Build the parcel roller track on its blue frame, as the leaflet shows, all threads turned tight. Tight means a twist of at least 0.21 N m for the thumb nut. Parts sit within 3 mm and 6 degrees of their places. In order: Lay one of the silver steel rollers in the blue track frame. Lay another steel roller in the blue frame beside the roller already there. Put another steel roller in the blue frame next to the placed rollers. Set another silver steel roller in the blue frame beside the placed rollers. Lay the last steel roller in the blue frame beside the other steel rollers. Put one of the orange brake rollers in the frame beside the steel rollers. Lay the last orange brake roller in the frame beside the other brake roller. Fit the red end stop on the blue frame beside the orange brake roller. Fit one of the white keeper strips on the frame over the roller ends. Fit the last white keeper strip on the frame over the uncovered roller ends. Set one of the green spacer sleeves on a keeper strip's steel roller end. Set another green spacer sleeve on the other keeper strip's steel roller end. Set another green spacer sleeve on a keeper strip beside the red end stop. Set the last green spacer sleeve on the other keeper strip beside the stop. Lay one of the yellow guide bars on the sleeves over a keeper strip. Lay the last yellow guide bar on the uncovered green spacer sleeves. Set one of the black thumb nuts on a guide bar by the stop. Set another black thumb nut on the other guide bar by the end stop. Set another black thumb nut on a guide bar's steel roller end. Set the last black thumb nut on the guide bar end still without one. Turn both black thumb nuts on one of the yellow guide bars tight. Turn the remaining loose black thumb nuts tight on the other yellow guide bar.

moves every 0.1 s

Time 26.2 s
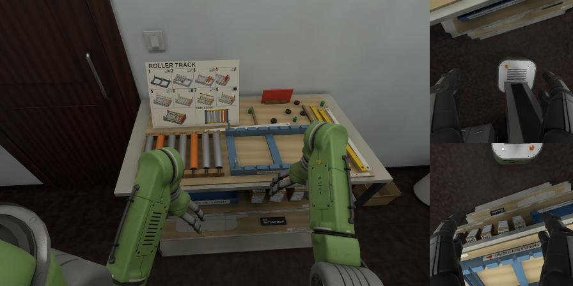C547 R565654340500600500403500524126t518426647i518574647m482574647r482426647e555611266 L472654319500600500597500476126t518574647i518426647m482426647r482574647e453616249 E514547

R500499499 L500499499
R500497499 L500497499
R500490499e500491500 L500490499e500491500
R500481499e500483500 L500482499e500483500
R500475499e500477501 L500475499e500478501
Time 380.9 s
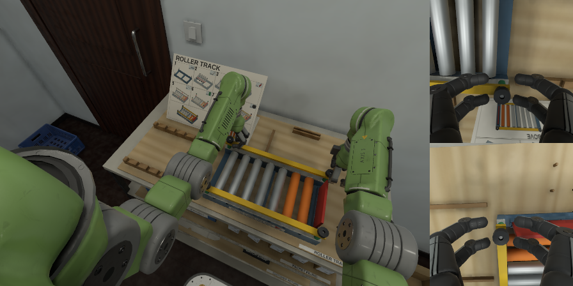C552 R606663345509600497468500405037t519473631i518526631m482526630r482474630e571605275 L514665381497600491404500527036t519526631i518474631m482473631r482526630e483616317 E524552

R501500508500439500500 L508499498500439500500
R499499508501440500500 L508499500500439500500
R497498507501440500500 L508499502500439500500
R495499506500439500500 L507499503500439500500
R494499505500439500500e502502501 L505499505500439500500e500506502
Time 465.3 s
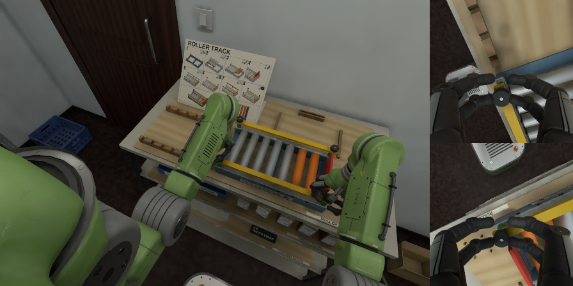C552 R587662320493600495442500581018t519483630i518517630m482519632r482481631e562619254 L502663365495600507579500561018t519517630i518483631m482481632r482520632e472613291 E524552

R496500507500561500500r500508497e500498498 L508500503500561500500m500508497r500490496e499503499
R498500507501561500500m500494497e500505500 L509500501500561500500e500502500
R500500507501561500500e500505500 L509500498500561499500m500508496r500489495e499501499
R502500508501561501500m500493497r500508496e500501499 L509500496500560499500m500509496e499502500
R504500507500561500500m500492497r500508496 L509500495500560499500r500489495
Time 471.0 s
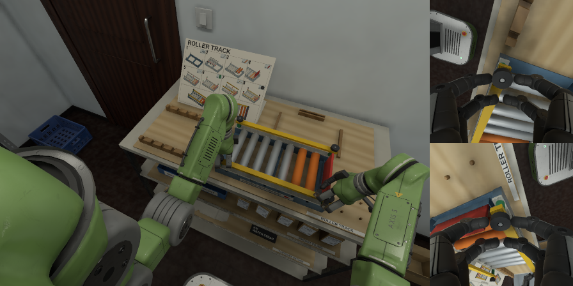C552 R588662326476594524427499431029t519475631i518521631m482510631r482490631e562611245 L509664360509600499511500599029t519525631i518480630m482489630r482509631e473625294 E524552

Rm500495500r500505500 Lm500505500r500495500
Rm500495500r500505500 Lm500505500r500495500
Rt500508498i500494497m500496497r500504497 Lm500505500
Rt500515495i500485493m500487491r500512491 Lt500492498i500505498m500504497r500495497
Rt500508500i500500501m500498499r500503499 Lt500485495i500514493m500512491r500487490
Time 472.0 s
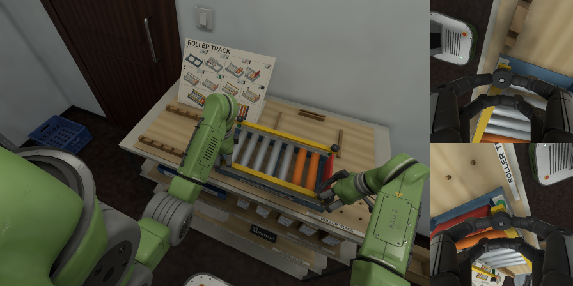C552 R588662326476594525427500432022t519481631i518519630m482505630r482495629e562611245 L509664360509600499512500599022t518519630i518481630m482494629r482504629e473625294 E524552

R500500499500511500500 L499500497500510500500
R501500500500520500500 L499500496501516500500
R502500500500525500500 L498499495501521500500
R502500500500527500500 L498499495500523500500
R503500500500528500500 L498500495500524499500
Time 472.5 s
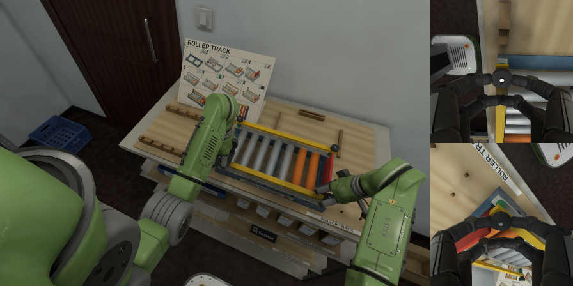C552 R589662327488594532406500465022t519481631i518519630m482505630r482495630e559614241 L509664359507600496544500590022t518519630i518481630m482494629r482504629e473623294 E524552

R503500500500528500500 L497500495500524499500
R503500499500528500500 L497500496500523500500
R503500499500528500500 L497500496501523500500
R503500499500528500500 L497500496501518500500
R503499498500528500500 L498499498500509500500
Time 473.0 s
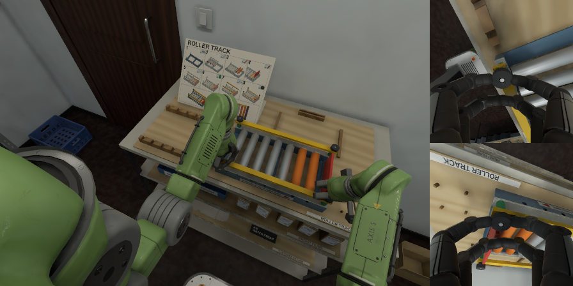C552 R592662327503594534400500509022t519481631i518519630m482505630r482495630e556618238 L508664357506600494573500568022t518519630i518481630m482494629r482504629e472620293 E524552

R503499498500528500500
R503499498501528500500
R503499498501528500500
R503499497500528500500
R503499497500528500500i501476487
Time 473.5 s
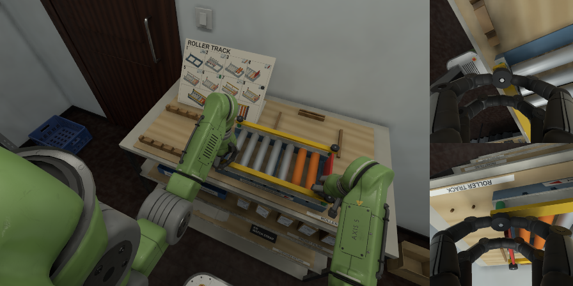C552 R594662326520594528419500559022t519481631i518519630m482505630r482495630e555620238 L508664357506600493575500567022t518519630i518481630m482494629r482504629e473619293 E524552

R503500497500529500500 Li499524486
R503500497500523500500 Li499524486
R502500498500512500500 Li499524486
Li498524486
Li498524486
Li498524486
Ri501476486 L499500499501501500500i498524486
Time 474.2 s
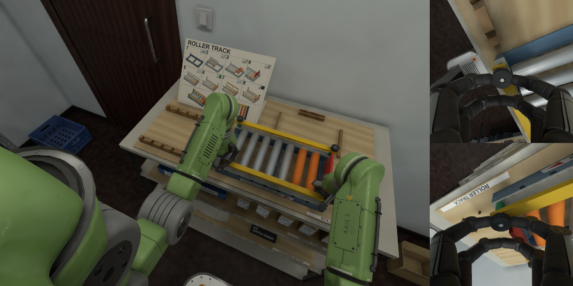C552 R595662326525594522435499576022t519481631i518519630m482505630r482495630e555620240 L508664357506600493575500566022t518519631i518481630m482494629r482504629e473619294 E524552

L499500498501504500500i498524486
Rt499518489i501476486 L498500498500510500500i498524486
Ri501476486 L497500497500516499500i498524486
Ri501476486 L497500497500521499500i498524486
Ri501476486 L496500497500522500500i498524486
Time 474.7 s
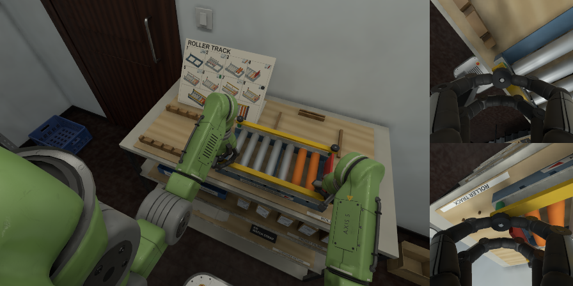C552 R595662326525594522435499576022t518481631i518519630m482505630r482495630e555620240 L507664357505600493585500552022t518519631i518481630m482494629r482504629e473618293 E524552

Ri501476486 L497500498500518500500i498524486
Ri501476487 Li498524486
Ri501476487 L499500499501503500500i498524486
Ri501476487 Li498524486
Ri501476487 Li497524486
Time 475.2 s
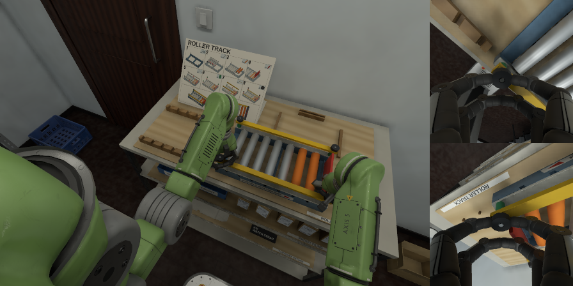C552 R595662326525594522436499577022t518481631i518519631m482505630r482495630e555620240 L506664357503600492594500534022t518519630i518481630m482494629r482504629e473616293 E524552

Ri501476487 L500499499500501500500i497524486
Ri501476487 L499499499500504500500i497524486
Ri501476487 L498500498500510499500i497524486
L497500498500517499500i497524486
L497500498500521500500i497524486
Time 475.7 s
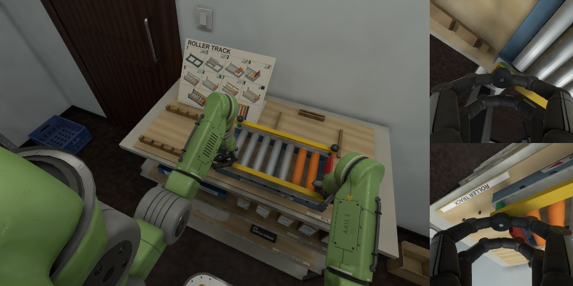C552 R595662326525594522436499577022t518481631i518519631m482505630r482495630e555620240 L505664356502600491599500517022t518519630i518481630m482494629r482504629e473615293 E524552

R501500500 L496500499500523500500i497524486
L497500499500518500500i497524486
L498500499500509500500i497524486
Li497524486
Li497524486
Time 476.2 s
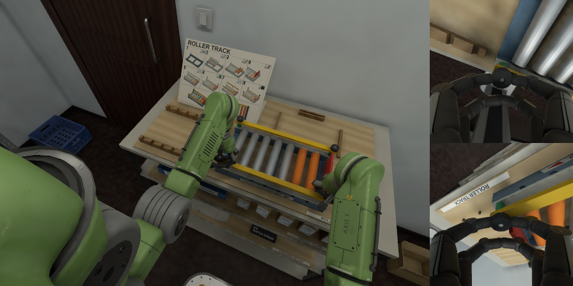C552 R595662326525594522436499577022t518481631i518519631m482505630r482495630e555620240 L504664356500600491600500497022t518519630i518481630m482494629r482504629e473614293 E524552

L500500499501501500500i497524486
Li497524486
Li496524486
L500499499500502500500i496524486
L499499499500505500500i496524486
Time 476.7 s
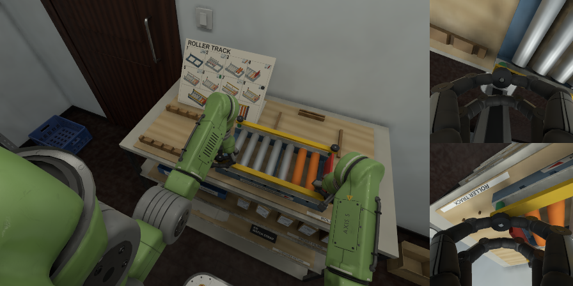C552 R595662326525594522436499577022t518481631i518519631m482505630r482495630e555620240 L504664356499600491600500495022t518519630i518481630m482494629r482504629e473614293 E524552

L498499499500511500500i496524486
L497500500500517500500i496524485
L497500500500522500500i496524485
L496499500500524500500i496524485
L497499500500519500500i496524485
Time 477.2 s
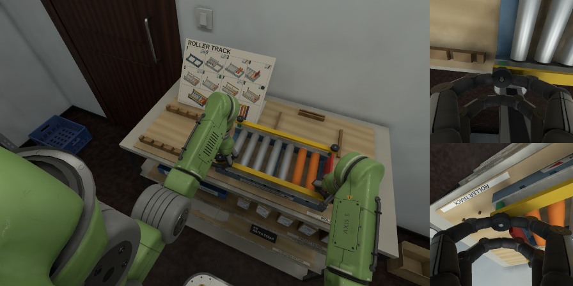C552 R595662326525594522436499577022t518481631i518519631m482505630r482495630e555620241 L503664357497600492593500464022t518519630i518481631m482494629r482504629e473611293 E524552

L499500500500510500500i496524485
Li496524485
L500499500i496523486
Li496523486
Li496523486
R500500499500500500500 Li495524485
Li495524485
Li495524486
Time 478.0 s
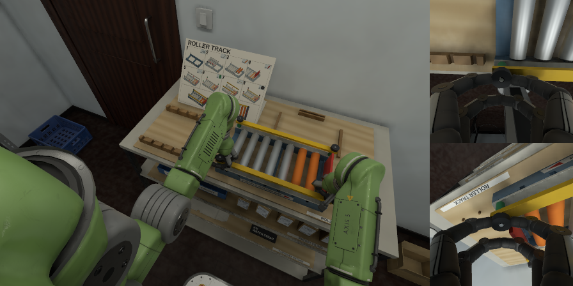C552 R595662326525594522435499576022t518481631i518519631m482505630r482495630e555620240 L503664357496600492592500460021t518519630i518481630m482494629r482504629e472611293 E524552

Li495523486
Rt500515490i500479489m500480486r500519486 Lt501486492i498521489m500518488r500481487
Rt500507496i500491496m500491495r500509495 Lt500494497i498509496m500508495r500491495
Rt500499500i500499500m500501500r500499500 Lt499500500i500501500m500499500r500501500
Ri500501500m500502500r500498500 Lt500501500i500499500m500498500r500502500
Rt500498500i500502501m500503500r500497500 Lt500502500i500499500m500497500r500503500
Rt500498499i500502500m500503499r500497499 Lt500502499i500499499r500503499
Rt500496500i500504500m500505500r500495500 Lt500504500i500497500m500495500r500505500
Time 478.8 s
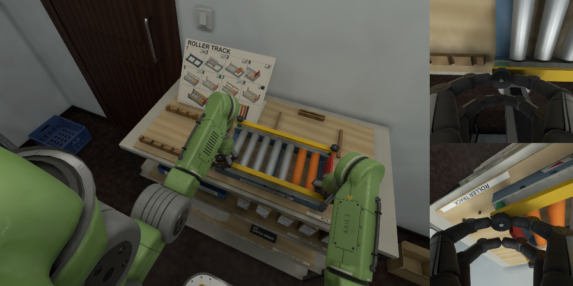C552 R595662325525594522436499577027t518479631i518522631m482508630r482492630e555620240 L503664357496600492591500459027t518522630i518479631m482491630r482507630e472611292 E524552

Rt501492500i500510499m500515500r500485500 Lt500509501i500490499m500484500r500516500
Rt501489501i500514505m500521501r500479501 Lt500511502i500485504m500479501r500522501
Rt500488505i500516512m500523505r500477505 Lt500512507i500484511m500477506r500524506
Rt500489509i500513514m500518508r500482508 Lt500511510i500489511m500484508r500518508
Rt500494507i500508509 Lt501505506m500490507
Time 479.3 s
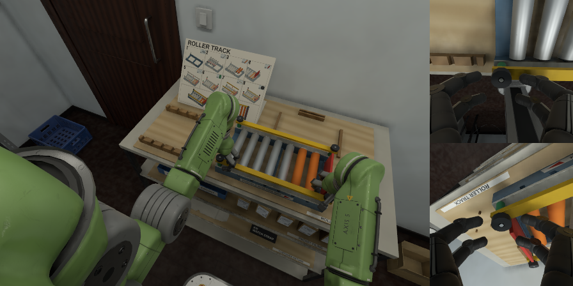C552 R595662325525594522436499577061t518464636i518540642m482533635r482467635e555620240 L503663357497600492591500459058t518534636i518460640m482466635r482533635e472611292 E524552

Rt500499502i500502502 Li500501500
Ri500498497 Lt501505501i500503497
R500499500i500496495 L500503499
R501489500500501500500i500496495 L499492499t500504499
R504476498500503500500t500499500 L497479500500498500500
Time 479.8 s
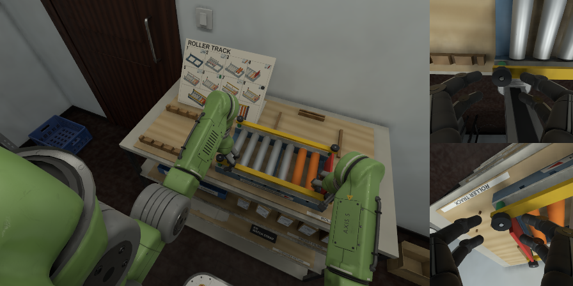C552 R595661326525594522436500577060t518463639i518539640m482538639r482462638e555620241 L503662357497600492591500459059t519537638i518462639m482462639r482538638e472610293 E524552

R515472489499509503500 L484473506501489500500t500501499
R528477479498516507500 L467477512502479501500t500500501
R537485472497522510500 L456484517502472501500t500500502
R541492470496524511500 L452491520503469500500
R543496470495525511500 L451494521503468500500
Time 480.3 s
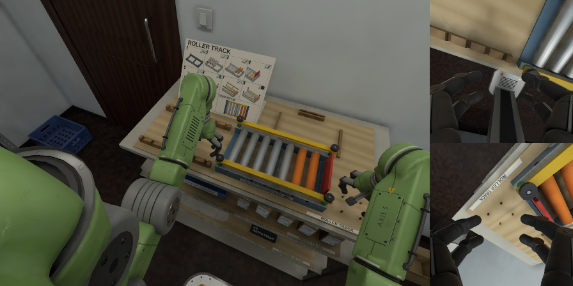C552 R610651315518598512462496592060t518462639i518538639m482538639r482462638e561613244 L486652364500600495600500496060t519538638i518462639m482462639r482538638e467607295 E524552

R543496469495525511500 L451495520503468501500
R541496470496523510500 L453495519503469501500
R537496472497521509500 L457496517503472501500
R528497478497517507500 L466496513503478501500
R520497484497512504500 L476496509502485501500
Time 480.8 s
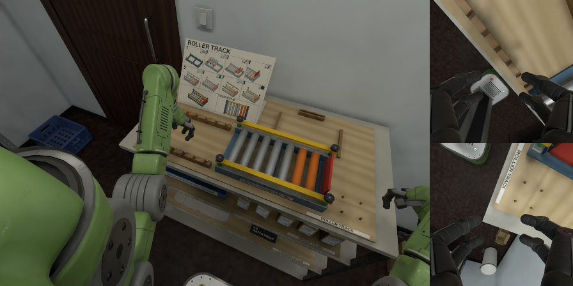C552 R628650301503600502499498600060t518462639i518538639m482538639r482462638e574607248 L464650373501600499590499544060t519538639i518462639m482462639r482538638e460608300 E524552

R510498491498506502500 L487498504501492501500
R504499496 L495499501
R500500499
hold
Re500507501 Le501504502
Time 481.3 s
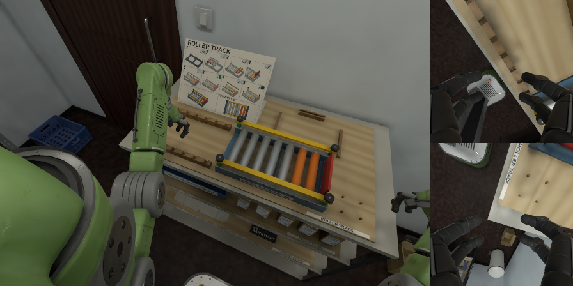C552 R632649298500600499507501600060t518462639i518538639m482538639r482462638e576606249 L460649375500600500585500553060t519538639i518462639m482462639r482538638e460608301 E524552

hold
hold
hold
hold
hold
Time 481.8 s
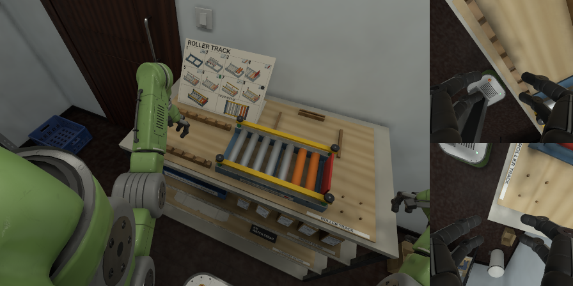C552 R632650298500600499507501600060t518462639i518538639m482538639r482462638e576607249 L460649375500600500585500553060t519538639i518462639m482462639r482538638e460609301 E524552

hold
hold
hold
hold
hold
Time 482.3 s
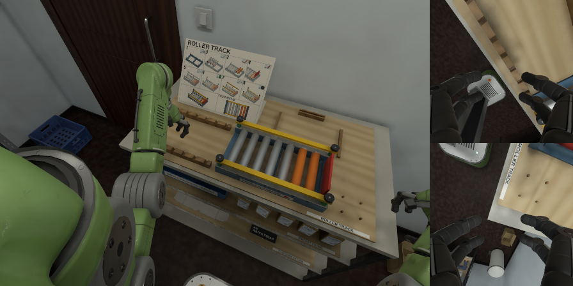C552 R632650298500600499507501600060t518462639i518538639m482538639r482462638e576607249 L460649375500600500585500553060t519538639i518462639m482462639r482538638e460609301 E524552

done
